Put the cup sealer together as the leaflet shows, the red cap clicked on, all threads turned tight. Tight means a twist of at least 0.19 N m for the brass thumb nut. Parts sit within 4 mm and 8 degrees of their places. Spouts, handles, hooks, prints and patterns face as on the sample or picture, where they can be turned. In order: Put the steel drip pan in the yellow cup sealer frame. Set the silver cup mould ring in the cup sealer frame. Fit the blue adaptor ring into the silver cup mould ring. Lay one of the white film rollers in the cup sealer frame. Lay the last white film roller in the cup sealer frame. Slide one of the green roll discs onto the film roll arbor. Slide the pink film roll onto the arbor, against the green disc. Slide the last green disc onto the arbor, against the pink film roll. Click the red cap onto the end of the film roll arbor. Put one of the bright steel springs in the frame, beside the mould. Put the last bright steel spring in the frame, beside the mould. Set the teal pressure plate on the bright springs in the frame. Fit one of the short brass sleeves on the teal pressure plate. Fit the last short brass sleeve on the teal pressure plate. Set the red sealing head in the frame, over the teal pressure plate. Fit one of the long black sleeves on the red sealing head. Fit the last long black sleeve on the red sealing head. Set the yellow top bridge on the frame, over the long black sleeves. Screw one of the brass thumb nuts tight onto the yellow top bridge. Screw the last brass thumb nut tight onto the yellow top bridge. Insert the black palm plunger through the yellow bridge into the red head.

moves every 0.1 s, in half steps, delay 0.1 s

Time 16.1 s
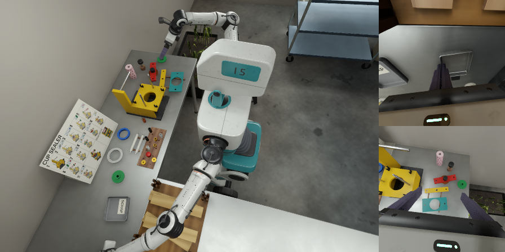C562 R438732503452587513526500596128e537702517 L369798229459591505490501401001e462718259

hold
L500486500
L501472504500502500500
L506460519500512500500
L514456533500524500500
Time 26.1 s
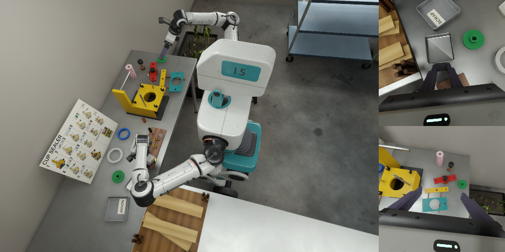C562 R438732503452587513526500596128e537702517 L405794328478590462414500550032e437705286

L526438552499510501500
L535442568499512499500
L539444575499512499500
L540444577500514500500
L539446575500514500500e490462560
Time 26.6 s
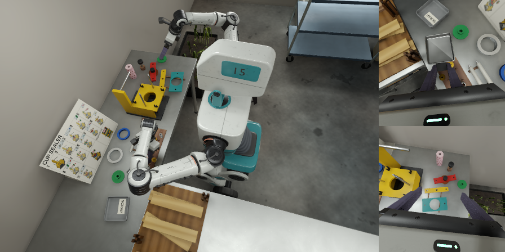C562 R438732503452587513527500596128e537702517 L415776347473590465420500560032e434694298

L538446577500514500500e493460563
L539444578501514499500e496466566
L539444578501512499500e500466565
L539446575500512500500e504464570
L539446575500514500500e508466568
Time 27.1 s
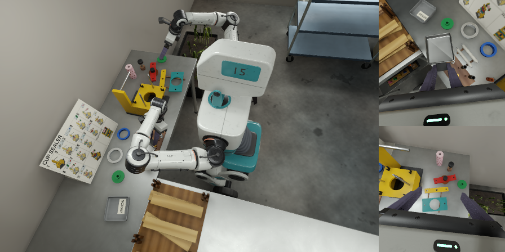C562 R438732503452587513527500596128e537702517 L426761368469590468429500570032e434684317

L534450569500514500500e511470563
L530458559500512500500e519466553
L521470543500508500500e521464538
L513482526e517472522
L505492512e508486509
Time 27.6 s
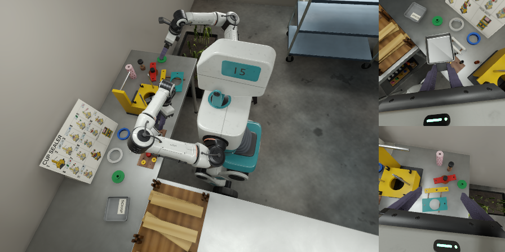C562 R438732503452587513526500596128e537702517 L433751381466590471435500576032e437676329

Le503496500
hold
hold
hold
B500500493
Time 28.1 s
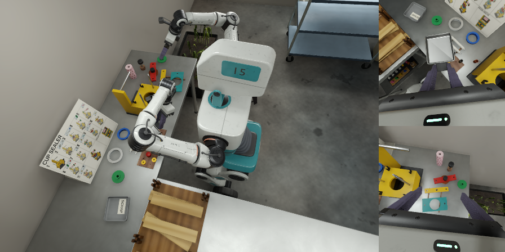C562 R438732503452587513526500596128e537702517 L433750382467590471435500576032e439675330

B500500482
B500500469
R503500503 L501500501500502500500 B500500457
B500500446
L501498501 B500500438
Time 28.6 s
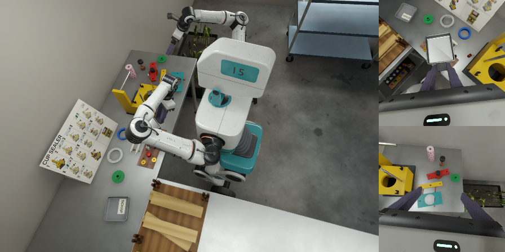C562 R456732515454587520539500592128e555702515 L435751395463590477446500584032e433675342

B500500432
R503500500 B500500427
B500500425
B500500426
L499500501 B500500429
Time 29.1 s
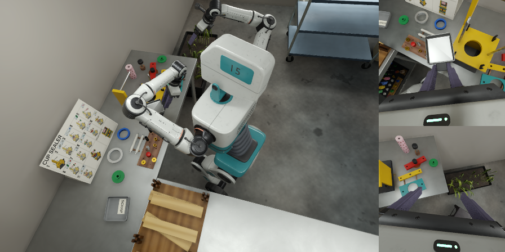C562 R496732530461586531563500578128e592702503 L443750421458590487471500596032e427675371

B500500434
L500500500 B500500441
R497500500 B500500450
B500500461
L499500499 B500500473
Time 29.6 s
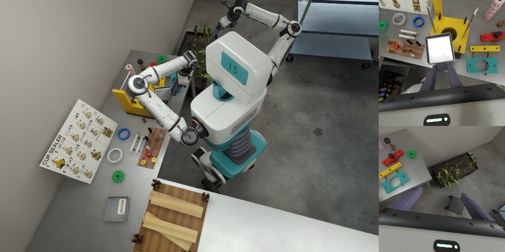C562 R528732534468586539578500563128e616702488 L454750439456590497492500600032e427675393

B500500486
R497500500 L499500499 B496500497
L499500499 B485500506
B474500510
B472500510
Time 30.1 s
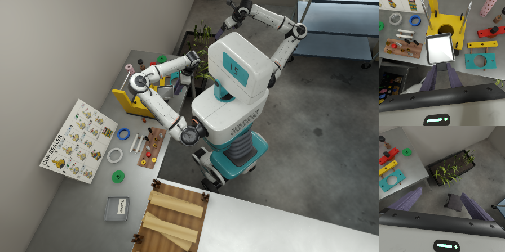C562 R533732530469587539578500562128e621702482 L457751435457590497493500600032e431675389

B481500506
hold
hold
hold
hold
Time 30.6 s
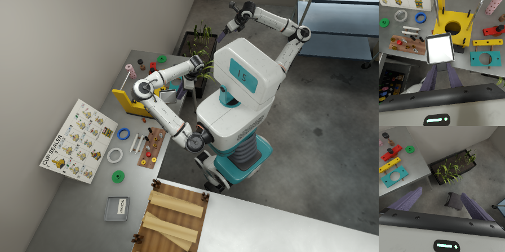C562 R534732526468587539578500563128e623702479 L460751430456590497492500600032e434675384

hold
hold
L501510501500502500500
L503522500500506500500
L506542500500512500500
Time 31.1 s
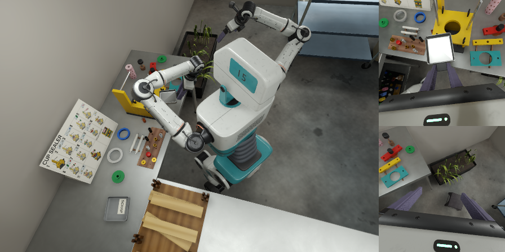C562 R534732526468587539578500563128e622702480 L460753430456590497494500600032e433676385

L506562500500518500500
L508580500500522500500
L507588502500524500500
L506592503500524500500
L506592503500524500500e498540524
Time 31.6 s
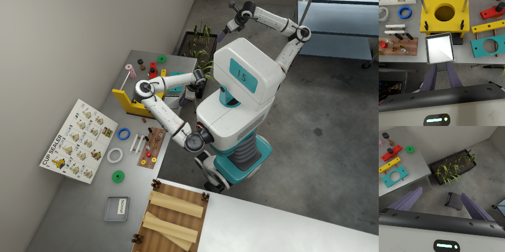C562 R534732526468587539578500563128e622702480 L462775431456590506515500599032e431686391

L500580503501520499500
L494562503501516499500
L490542504
L489524502
L493510501
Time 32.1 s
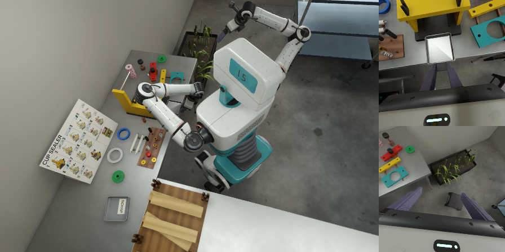C562 R534732526468587539578500563128e622702480 L460790432458590512526500596032e430693394

hold
hold
hold
hold
hold
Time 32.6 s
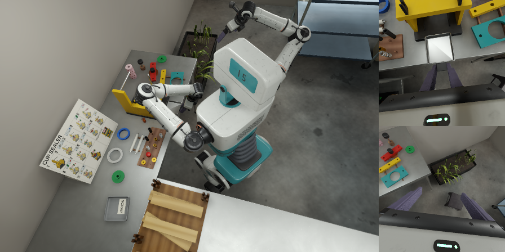C562 R534732526468587539578500563128e622702480 L460791432458590512526500597032e430694394

hold
hold
L490498504497500500500
L478498509
L471500510497498503500
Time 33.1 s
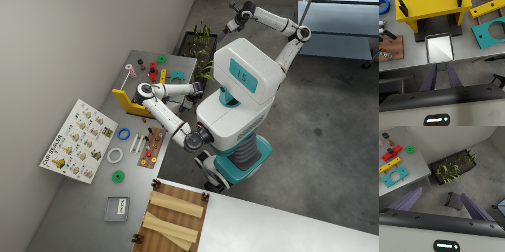C562 R534732526468587539578500563128e622702480 L458790433458590510526501597032e429694393

L464502511497498503500
L450502513
L437502517
L428502519
L427502518
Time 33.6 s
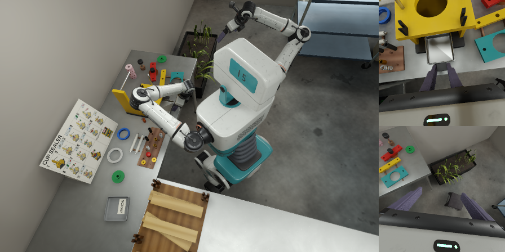C562 R534732526468586539578500563128e622702480 L443791437457590509525503597032e423695386

L436502516
L447504513
L461504511
L471504507
L476504506
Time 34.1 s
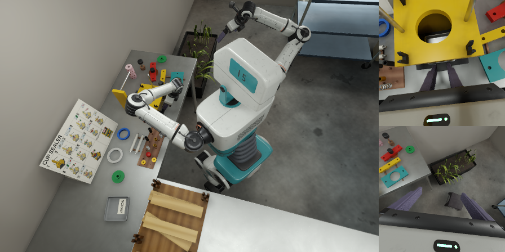C562 R534732526468586539578500563128e622702480 L430792440457590509525503597032e419696381

L476504506
L478506506
L484508504
hold
hold
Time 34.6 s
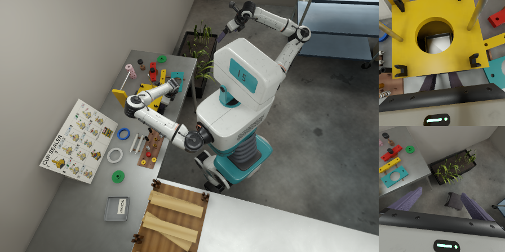C562 R534732526468586539578500563128e622702480 L425793442457590509525502597032e418698380

hold
L500502500499500499514
Le503494503
L500502500
hold
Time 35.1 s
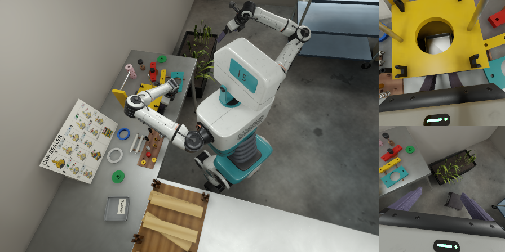C562 R534732526468586539578500563128e622702480 L425794442457590509525502597046e418697380

hold
hold
hold
hold
L509492498
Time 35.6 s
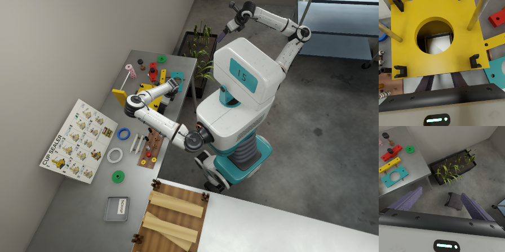C562 R534732526468587539578500563128e622702480 L425794442458590509525503597046e418697380

L522482494
L539468481
L548458461500498497497
L540464431499496493500
L524474408498494489500
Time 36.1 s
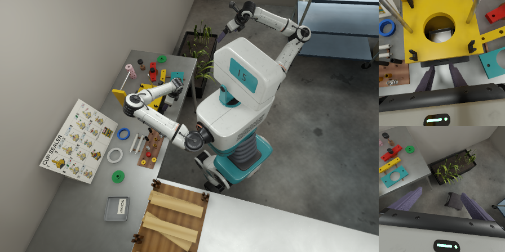C562 R534732526468587539578500563128e622702480 L434786435459591509524502597046e419693379

L498484397499492487500
L472490398498492486495
L449496406496492487500e473510370
L433498418498492489500e482524365
L427500423498492489500e488550359
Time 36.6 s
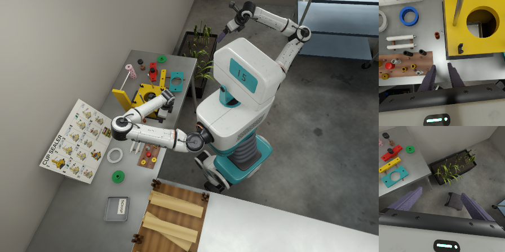C562 R534732526468587539578500563128e622702480 L427783409469595506518500598038e410691350

L423502424498492489496e500562367
L418502428498492489500e512564380
L415502431498494489500
L414502432496494490500
L411500438498492491496
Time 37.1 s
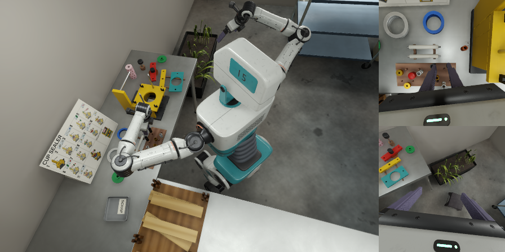C562 R534732526468586539578500563128e622702480 L403783387482598503511499599034e413709311

L409500445499492490500
L407500449499494490500
L404500455496494490500
L403500459496494490500
L400500464499494490500
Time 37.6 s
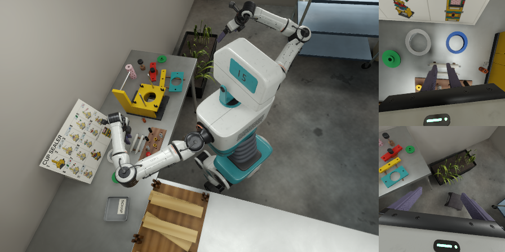C562 R534732526468586539578500563128e622702480 L377783374493600500505500600030e415712306

L401502469499494490500e481480542
L416512479499494493500
L437520487497496497500
L465528491
L487528498
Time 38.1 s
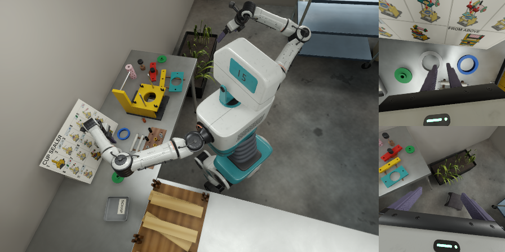C562 R534732526468586539578500563128e622702480 L358786369500600499501501600030e411709316

L499518501501498501500
hold
hold
hold
L500508500
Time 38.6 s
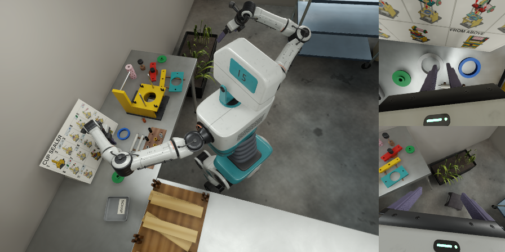C562 R534732526468586539578500563128e622702480 L357789368500600500500500600030e410710317

L501520499
L501530499
L501534499
L500528500
L500520500
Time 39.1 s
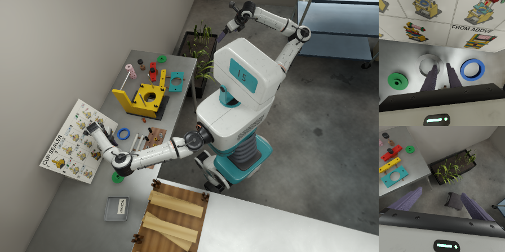C562 R534732526468587539578500563128e622702480 L358797368500600500500500600030e410712317

L500510500
L500504500
hold
L500500500500500500470
hold
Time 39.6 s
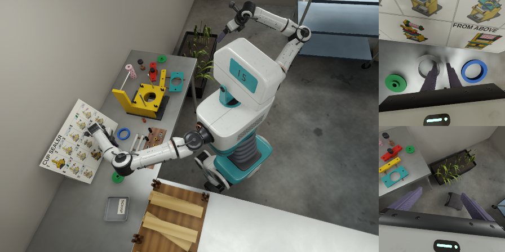C562 R534732526468587539578500563128e622702480 L357798368500600500500500600030e410712318

hold
hold
hold
hold
hold
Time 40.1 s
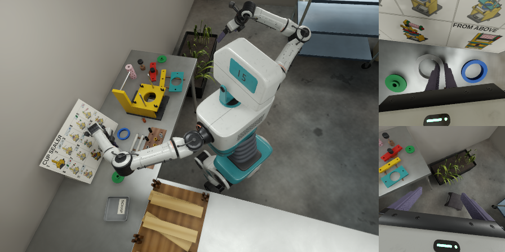C562 R534732526468587539578500563128e622702480 L357798368500600500500500600015e410712318

hold
L500488500
L500470500
L507444499
L513422496500498500500
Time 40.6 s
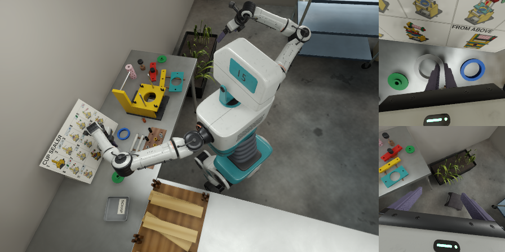C562 R534732526468587539578500563128e622702480 L358792368500600500500500600015e411711316

L523408493500494500500
L533402492500492500500
L536400492499492499500
L536400492499492499500
L536400492499492499500
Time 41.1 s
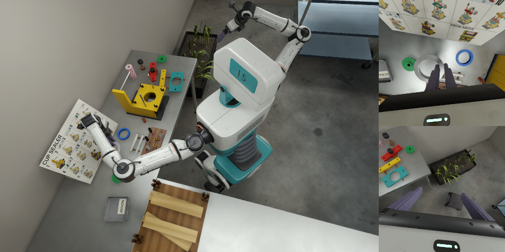C562 R534732526468587539578500563128e622702480 L366765366499600500493500600015e414709308

L537400496499492499500
L541402503499492499500
L546404515499492499500
L551412532499490499500
L556424546500490500500e497454527
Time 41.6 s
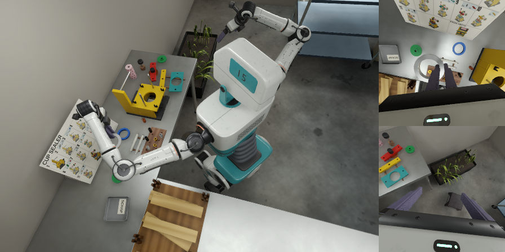C562 R534732526468587539578500563128e622702480 L378739368500600500484500599015e414703311

L557440562500490500500e498448534
L556454573500490500500e495452545
L557474583499490499500e493458552
L555486590500492500500e495462556
L552494593501492499500e497464562
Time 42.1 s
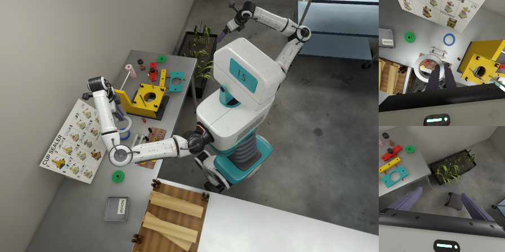C562 R534732526468586539578500563128e622702480 L394728389499600499475501597015e413690323

L551498594501492499500
L551500594501492499500
L551500594501492499500
L551498594500492500500
L548500594500494500500e515472581
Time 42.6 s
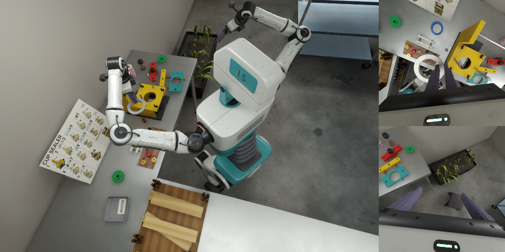C562 R534732526468587539578500563128e622702480 L407728412500600499468501595015e413684339

L545506594501492499500e519476580
L541512595503490500500
L530526595501490501500
L514540593501490501500
L493560582500490500500
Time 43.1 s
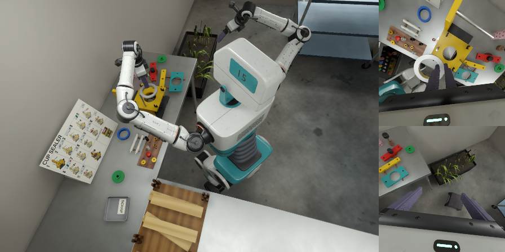C562 R534732526468587539578500563128e622702480 L418734441500600499459501591015e420680368

L474572567500490500500
L458580549503490500500
L449582533503490500500
L450578519501492501500
L460568510
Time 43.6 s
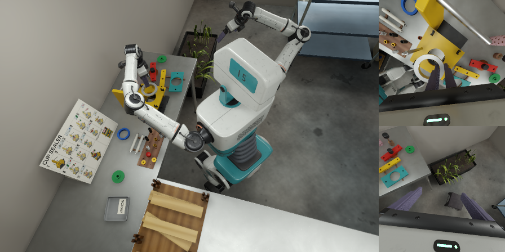C562 R534732526468587539578500563128e622702480 L408755454500600499451501587015e420692380

L476548503
L492530500500498500500
L499514499e500500500
hold
L500498500
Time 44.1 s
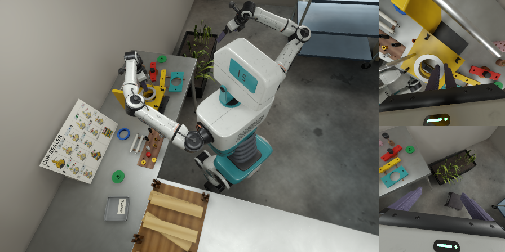C562 R534732526468586539578500563128e622702480 L405763454500600500450500587015e419695381

hold
L500500500
L501506499
L500514497
L499520499
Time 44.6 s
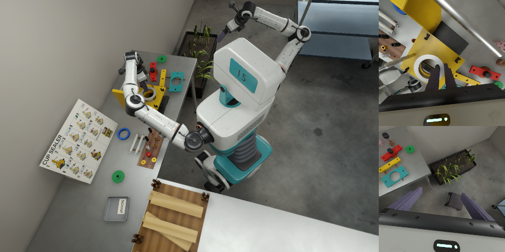C562 R534732526468587539578500563128e622702480 L405764454500600500450500587015e419695381

L500524500
L500522500
L499518499
L500514500
L500512500
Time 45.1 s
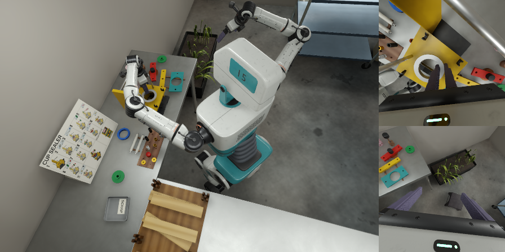C562 R534732526468587539578500563128e622702480 L405770454500600500450500586015e418698381

hold
L501502499
hold
hold
hold
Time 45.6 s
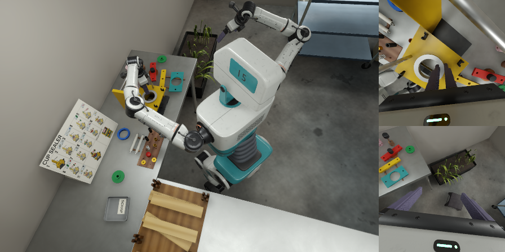C562 R534732526468587539578500563128e622702480 L405771454500600500450500587015e418698380

hold
hold
hold
hold
L500502500501500501510
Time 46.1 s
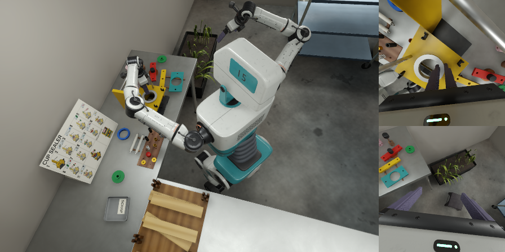C562 R534732526468587539578500563128e622702480 L405771454500600500450500587015e418698380

L500502500501500501509
L500502500500500500500
hold
hold
hold
